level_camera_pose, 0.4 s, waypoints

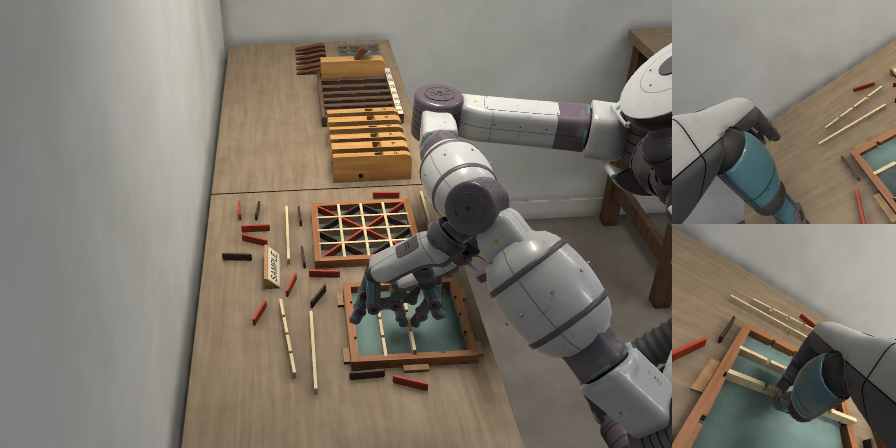R 132 1070 1256, -9 100 0, -99 -9 8, 0, tips 22 46 153, 25 69 155, 9 55 83. L 86 876 1043, 0 100 0, 100 0 7, 83, tips 22 14 152, 22 -126 154, 9 -55 93. Base. Camera 1109, -1 55 83, 100 2 0
R533767564491600500401491508000t500500500i500500500m500500500 L522719511500600500600500507083t500500500i500500500m500500500 B500500500

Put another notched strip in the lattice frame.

R533768564490599502401490508000t501504499i501496498 L522719511500600500600500507084i500496498m500500501
